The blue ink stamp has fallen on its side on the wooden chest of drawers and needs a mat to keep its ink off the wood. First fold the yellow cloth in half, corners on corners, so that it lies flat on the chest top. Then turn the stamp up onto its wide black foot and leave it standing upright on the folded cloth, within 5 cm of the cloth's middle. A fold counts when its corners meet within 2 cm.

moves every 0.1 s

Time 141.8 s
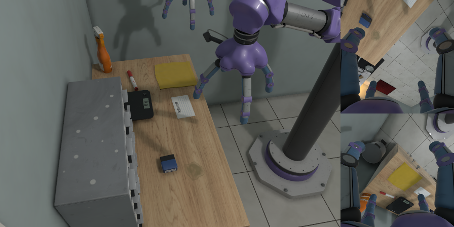C548 R521657547500600500511500401196t500390679i609500679m500609679r391500679 L546640401500600500489500599195t500610679i610500679m500390679r390500679

hold
hold
R500501498499500500500
R501502496498500500500
R502503493496501500500
R503504490494501499500
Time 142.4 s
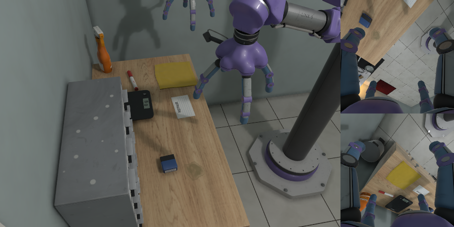C548 R522658545500600496510496401196t500390679i609500679m500609679r391500679 L546640401500600500489500599195t500610679i610500679m500390679r390500679

R503505487493501499500
R504506484492501499500
R505506481490501500500
R505506479488502500500
R505506476487503499500
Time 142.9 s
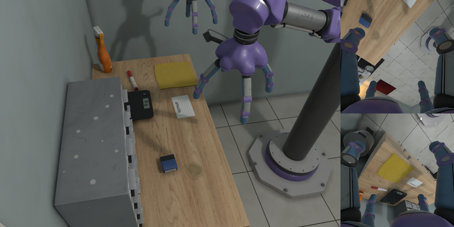C548 R524660535501598478507478403196t500390679i609500679m500609679r391500679 L546640401500600500489500599195t500610679i610500679m500390679r390500679

R504505473486504499500
R504503471484504499500
R504501469483505499500
R503499468482507499500
R502497467481508499500
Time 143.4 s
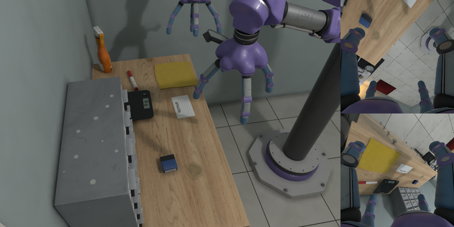C548 R526661517499587451497451413196t500390679i609500679m500609679r391500679 L546640401500600500489500599195t500610679i610500679m500390679r390500679

R500494466479509499500
R498492467479510499500
R496489468479512499500
R493486470478513498500
R491485473478515498500
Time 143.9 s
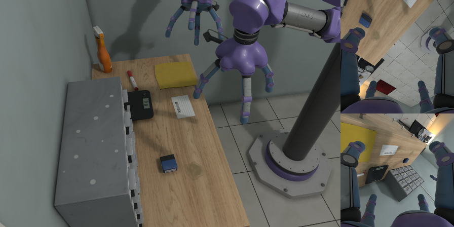C548 R525655501490566426482425436196t500390679i609500679m500609679r391500679 L546640401500600500489500599195t500610679i610500679m500390679r390500679

R488484477478516497500
R486483481478518496500
R483484486479519496500
R481486491480520495500
R481489497480522493500
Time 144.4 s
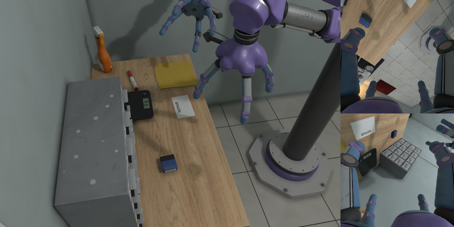C548 R515645492464535413459411482196t500390679i609500679m500609679r391500679 L546640401500600500489500599195t500610679i610500679m500390679r390500679

R480493502481523492500
R480497507483523491500
R481502511484523489500
R484508514485523487500
R487514516487523486500
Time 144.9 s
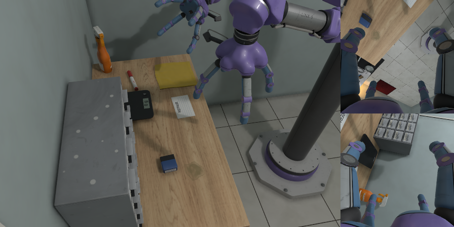C548 R504645498435521427443423528196t500390679i609500679m500609679r391500679 L546640401500600500489500599195t500610679i610500679m500390679r390500679

R490519518489523486500
R493523519491522486500
R495525520493521485500
R497525520496519486500
R500525519499517487500
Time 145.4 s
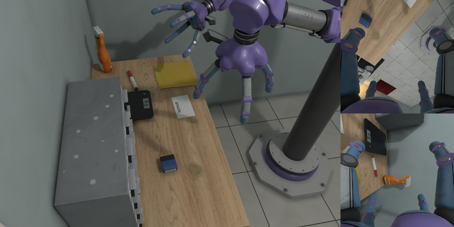C548 R500658509418532452443444559196t500390679i609500679m500609679r391500679 L546640401500600500489500599195t500610679i610500679m500390679r390500679

R501526518501516488500
R503525517502514488500
R506524515503513488500
R509524513504511488500
R511524510505509487500
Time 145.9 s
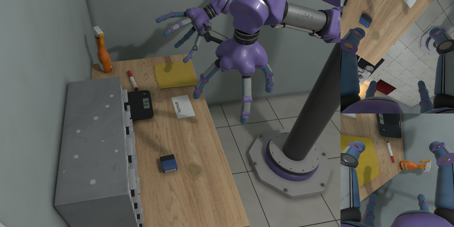C548 R503671517418550472447452570196t500390679i609500679m500609679r391500679 L546640401500600500489500599195t500610679i610500679m500390679r390500679

R513522508505508487500
R515520505505507488500
R516518503505505488500
R516517501505504488500
R516515499505503489500
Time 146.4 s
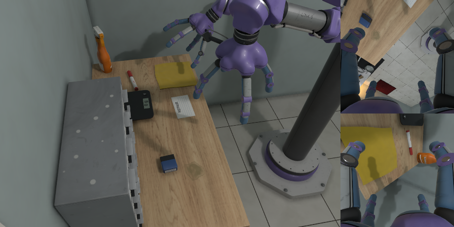C548 R512683520431571487444458571196t500390679i609500679m500609679r391500679 L546640401500600500489500599195t500610679i610500679m500390679r390500679

R516513496504502490500
R515511495504500490500
R515509494504499491500
R515508493504499491500
R515507492503499492500
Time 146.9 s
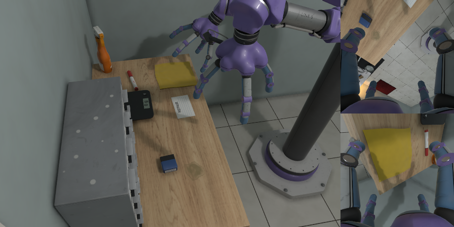C548 R521689517443582492437463568196t500390679i609500679m500609679r391500679 L546640401500600500489500599195t500610679i610500679m500390679r390500679

R513506493503498493500
R512504493503498493500
R511503493503498494500
R511503493502498495500
R509502494502497495500
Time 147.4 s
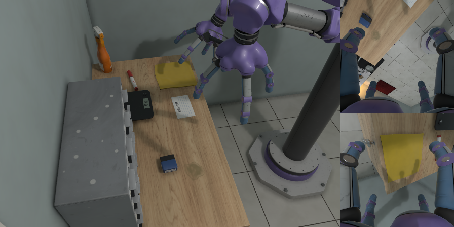C548 R527691514453588493430467564196t500390679i609500679m500609679r391500679 L546640401500600500489500599195t500610679i610500679m500390679r390500679

R508501495502497495500
R506501495
R505501496501499498500
R504500497501499498500
R503500498500499498500
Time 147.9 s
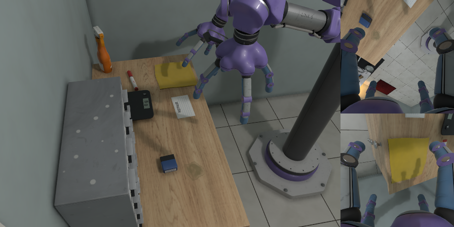C548 R530692512457590494427469561196t500390679i609500679m500609679r391500679 L546640401500600500489500599195t500610679i610500679m500390679r390500679

R502500499500499499500
hold
hold
R500503500t500502500i498500500m500498500r502500500
R499507500t500512500i488500500m500488500r512500500
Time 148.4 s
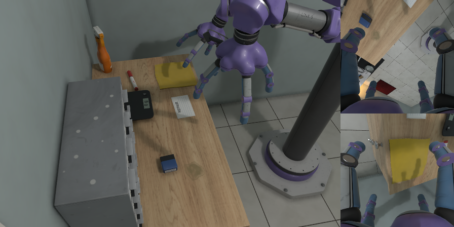C548 R531692511458591494426470560196t500392679i608500679m500608679r392500679 L546640401500600500489500599195t500610679i610500679m500390679r390500679

R499509500
R499509500t500510500i489500500m500489500r511500500
R499510501t500506500i490500500m500489500r511500500
R499512501t500505500i489500500m500489500r511500500
R499512500t500505500i489500500m500489500r511500500
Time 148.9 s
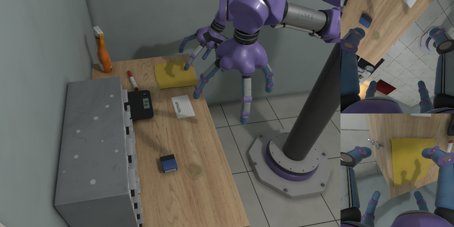C548 R530698512458591494426470560162t500407679i589500679m500588679r412500679 L546640401500600500489500599195t500610679i610500679m500390679r390500679

R498513499t500507500i489500500m500489500r511500500
R498514500t500508500i489500500m500489500r511500500
R498514500t500508500i489500500m500489500r511500500
R498513500t500508500i489500500m500489500r511500500
R498513499t500509500i489500500m500489500r511500500
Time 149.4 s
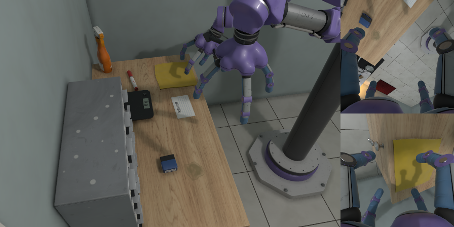C548 R529705511458591494426470560134t500419679i573500679m500572679r428500679 L546640401500600500489500599195t500610679i610500679m500390679r390500679

R499512500t500509500i488500500m500488500r512500500
R499512500t500509500i488500500m500488500r512500500
R499511500t500509500i488500500m500488500r512500500
R499510500t500511500i488500500m500489500r511500500
R500509500t500512500i494500500m500494500r506500500
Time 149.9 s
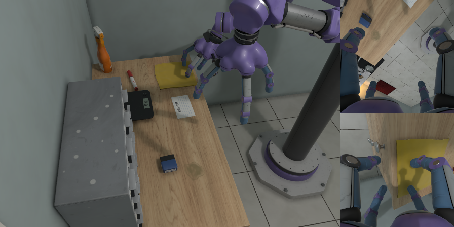C548 R528711511458591494426470560102t500434679i555500679m500555679r445500679 L546640401500600500489500599195t500610679i610500679m500390679r390500679

R500507500t500512500i495500500m500495500r505500500
R500506500t500504499i498500499m500498499r502500499
R500506500t500506498i487500497m500487497r513500497
R500505500t500505500i499500500m500499500r501500500
R501505500t500507499i491500498m500491498r508500498
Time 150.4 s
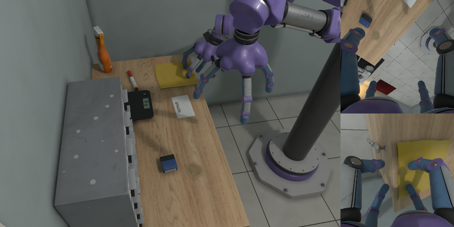C548 R528713511457590493426470560084t500446678i550501678m501549678r452500678 L546640401500600500489500599195t500610679i610500679m500390679r390500679

R506505502t500514497i481499495m500482495r516500495
R511505503t500501501i503499501m499503501r496500501
R516505504i507498502m498507502
R519505504t500494502i513497503m497513503
R518504503i509495502m496509502r494500501
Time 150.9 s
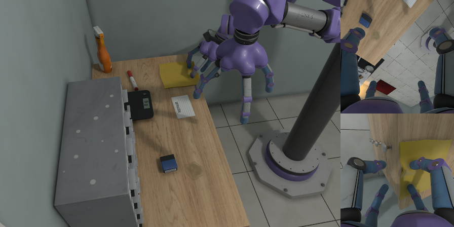C548 R535714512457590493426469560086t500448679i555503679m502554679r449500679 L546640401500600500489500599195t500610679i610500679m500390679r390500679

R514504503m496505501
R508504502i501495500
Ri499495500m496500500
Ri497494500m495498500
Ri496494500m495497500
R500503501500500499500i495496500m497495500r501500500
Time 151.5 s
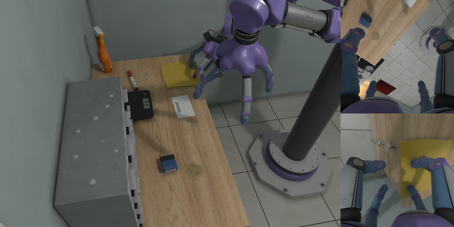C548 R538714512457590493427469560089t500448679i556501680m501556679r448500679 L546640401500600500489500599195t500610679i610500679m500390679r390500679

R498500500499500505500t500503499i494498498m498494498r505500498
R494499500499500511500t500501500i494499499m499495499r501500500
R489500498498500515500t500504499i494500498m500494498r505500499
R484502497497500516500t500500501i498500501m501498501r499500501
R486505498497500517500t500504499i495500499m500495499r505500499
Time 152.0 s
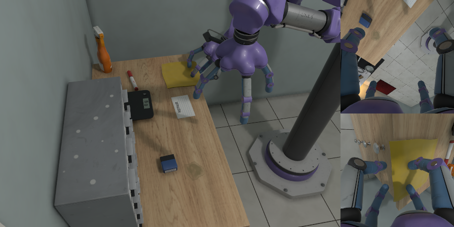C548 R532714512438578490435456562079t500451679i550500678m500550678r451500678 L546640401500600500489500599195t500610679i610500679m500390679r390500679

R491504499498500516500t500503501i497500501m500497501r503500501
R498502500499500510500t500504500i496500500m500496500
R501498500t500501500i498500500m500498500r502500500
R502497500t500509497i486500496m500486496r514500496
R502496500500500499500t500510500i490500500m500491500r511500500
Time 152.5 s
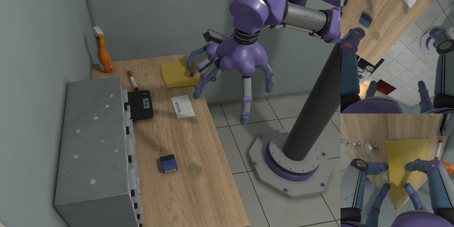C548 R531714511430570489440450563062t500459677i540500677m500540677r461500677 L546640401500600500489500599195t500610679i610500679m500390679r390500679

R503497501t500507501i493500501r506500501
R502497501500500499500t500502500i496500500m500496500r504500499
R503497500500500499500t500502501i498500501m500498501r503500501
R502497500500500499500t500510501i491500501m500491501r510500501
R503497501501500498500t500510501i490500501m500491501
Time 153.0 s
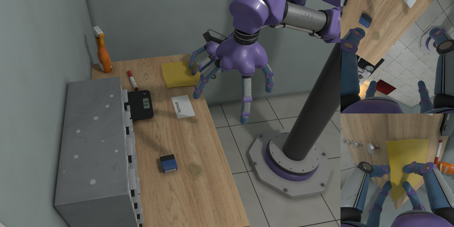C548 R532712512431572490439451562045t500469679i532500679m500533679r469500679 L546640401500600500489500599195t500610679i610500679m500390679r390500679

R503497501t500512500i488500500m500488500r512500500
R502497500500500499500t500506500m500489500r507500500
R503498500500500499500t500506500i494500500m500495500r506500500
R503498500500500498500t500506500i494500500m500494500r506500500
R503498500500500498500t500506500i495500500m500494500r507500500
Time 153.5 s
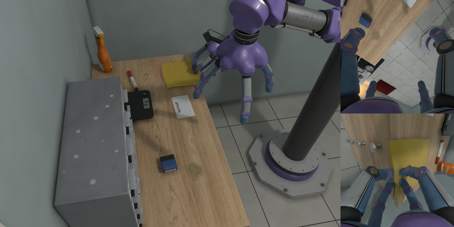C548 R534711512433573490438452562023t500479679i521500679m500522679r479500680 L546640401500600500489500599195t500610679i610500679m500390679r390500679

R501498500500500498500t500506499i494500499r507500499
R500497500501500497500t500506499i494500499m500494499r507500499
R498491500501500496500t500505500i494500500m500494499r507500499
R495483500501500496500t500505500i495500500m500494499r506500499
R489476499501500495500t500506499i494500499m499494499r507500499
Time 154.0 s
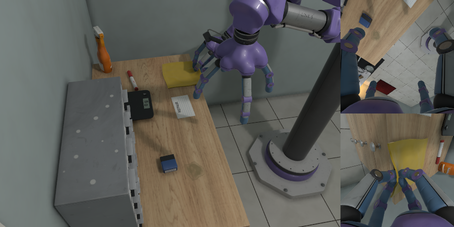C548 R533706512438578491435455562010t500486680i516501680m502515680r487499680 L546640401500600500489500599195t500610679i610500679m500390679r390500679

R481472497501501493500t500507499i492499499m499493499r508501499
R473476496501501491500t500508498i497499498m498492498r509501500
R467483495501501490500t500503498m498496498r511501499
R463493495501501491500t500511495i486498493m498486493r515501493
R462502495501501492500t500518489i473498485m498473483r526501481
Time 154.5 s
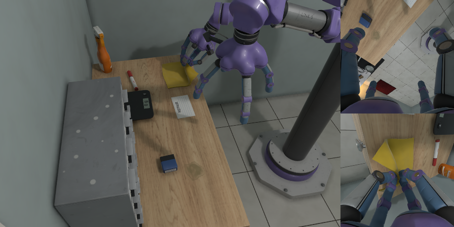C548 R517698510450587493430465562007t500488681i515502681m503515682r490499683 L546640401500600500489500599195t500610679i610500679m500390679r390500679

R464510495501501493500t500526483i462498475m497462473r536501470
R468516495501501494500t500527482i461497473m497462472r538501469
R476518496501500496500
R483517497501500498500m497464474
R491510499
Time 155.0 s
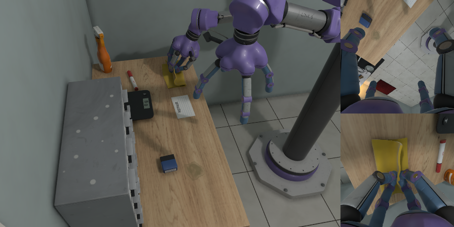C548 R504706508459591495427470562003t500490680i513503680m503512680r490499681 L546640401500600500489500599195t500610679i610500679m500390679r390500679

hold
hold
hold
hold
hold
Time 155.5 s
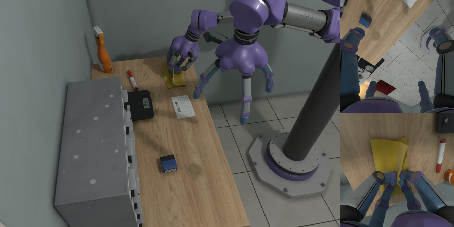C548 R503706508458591495428470562003t500490680i513503680m503512680r490499681 L546640401500600500489500599195t500610679i610500679m500390679r390500679

hold
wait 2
R498503500
R496504500i463497474r537501472
R495502499t500518487i472497481m497473481r528501479
R496499499t500506494i488497492m497488492r510501491
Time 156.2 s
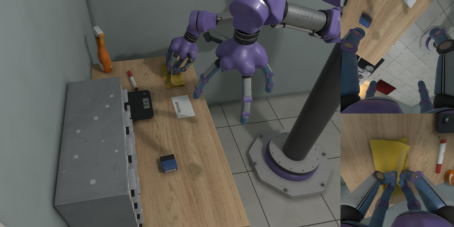C548 R502707508458591495428470562004t500489680i513503680m502512680r490498681 L546640401500600500489500599195t500610679i610500679m500390679r390500679

R496498499t500494496i511497499m497512499r485501499
R495497500t500496499i502497499m498503499r495502497
R491496499t500487499i515497499m498516500r482503499
R486494498t500489502i508498501m499508501r492501500
R480493497t500482501i517500500m500517501r483500500
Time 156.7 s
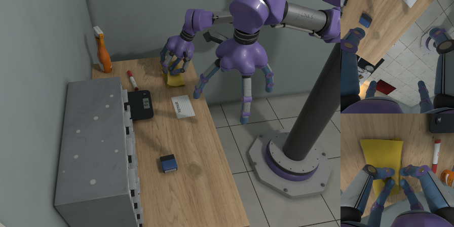C548 R497704507458591495428470562030t500475678i524499678m500524678r475500679 L546640401500600500489500599195t500610679i610500679m500390679r390500679

R475494497t500494501i506500501m500506501r495500500
R470494496t500486500i515501500m500515500r486500500
R468492495500500501500t500496500i506501500m500506500r495500500
R474483496499500503500t500485500i516500500m500516500r484500500
R484473498499500505500t500496500i505500500m500505500r495500500
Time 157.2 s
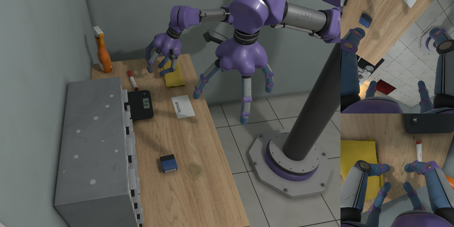C548 R482698505456590494428469562063t500458679i541500679m500541679r459500679 L546640401500600500489500599195t500610679i610500679m500390679r390500679

R498467501500500505500t500485500i515500500m500515500r485500500
R509466501500500505500t500496500i505500500m500505500r495500500
R514469502499500505500t500490500i511500500m500511500r489500500
R513474502499500504500
R508485501
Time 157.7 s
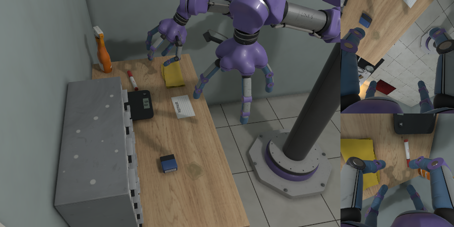C548 R487682506449586493431464563088t500446679i554500679m500554679r447500679 L546640401500600500489500599195t500610679i610500679m500390679r390500679

R503495500i502500500
hold
hold
R502502488500498501500t500506500i494500500m500494500r506500500 L502507490500501503500
R504503473499496503500t500512500i488500500m500488500r512500500 L505514479501502507500
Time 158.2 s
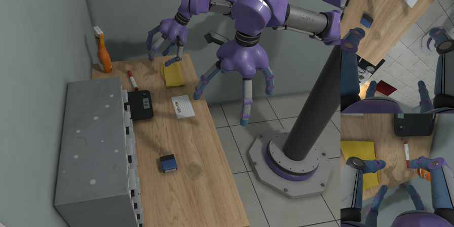C548 R487682504449585493430463562088t500447679i554500679m500554679r446500679 L546640400498600500490500599195t500610679i610500679m500390679r390500679

R507504459498493504500t500512500i488500500m500488500 L511521468500503510500
R508505452497492505500t500513500i488500500m500487500r512500500 L516523463499503512500
R509507448497491506500t500513500i488500500m500487500r512500500 L522524463497503513500
R509507446497491506500t500513500i488500500m500487500r512500500 L527523462495503512500
R509506447497491506500t500513500i487500500m500487500r512500500 L533521465493504511500
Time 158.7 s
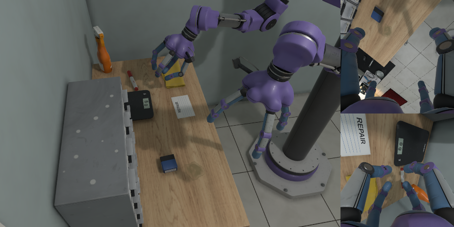C548 R491685475443579479425459552044t500470679i534500679m500533679r466500679 L557653379475597496496503600195t500610679i610500679m500390679r390500679

R508505447497491506500t500506500i487500500m500487500r512500500 L536517468492504510500
R508505446497491506500t500506500i494500500m500493500r507500500 L540514472490504508500
R508506446497491506500i494500499m500494499r506500499 L543510475489504507500
R509507447497491506500t500503499i496500498m500495498r504500498 L546507478488504507500
R509506447497490506500t500507497i488500495m500489495r510500496 L548503481487504506500
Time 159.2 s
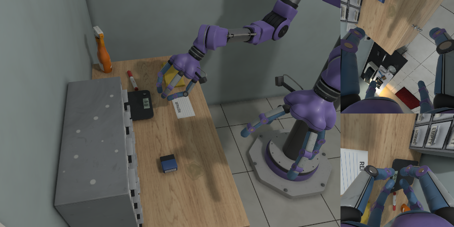C548 R495688446440572466421454541024t500478679i522500678m500521679r477500678 L579659365459589481503522597195t500610679i610500679m500390679r390500679

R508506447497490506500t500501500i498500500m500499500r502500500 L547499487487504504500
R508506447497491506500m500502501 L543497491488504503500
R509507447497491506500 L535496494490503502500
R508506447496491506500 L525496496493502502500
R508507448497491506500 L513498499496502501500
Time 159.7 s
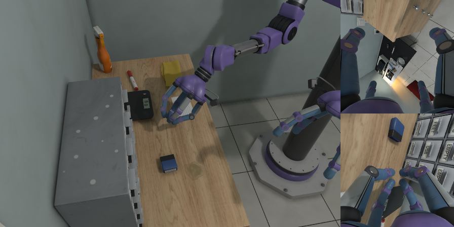C548 R500691417439563452421447530023t500479679i521500679m500521679r479500678 L598657360453582467507540591195t500610679i610500679m500390679r390500679

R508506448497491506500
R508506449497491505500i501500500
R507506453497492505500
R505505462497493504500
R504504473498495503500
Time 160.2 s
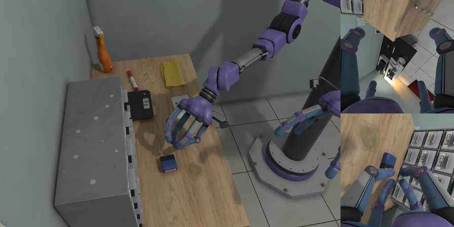C548 R503693392442556441422441521023t500479679i522500679m500521679r479500678 L598657361453582467507541591195t500610679i610500679m500390679r390500679

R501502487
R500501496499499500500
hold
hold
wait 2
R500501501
